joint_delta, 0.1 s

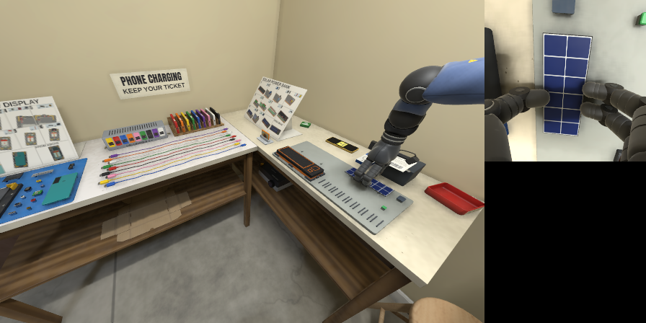R joints 124 37 -124 106 -72 19 12, 767 -249 27, 4 -3 -100, -79 61 -5, 42, tips 0 -32 158, 15 32 160, -15 32 160. Torso joints 444. Camera 134 30 475, 74 31 -60, 38 -92 0

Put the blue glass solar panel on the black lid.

R492502500481501526484513t500492504i500506505m500506505
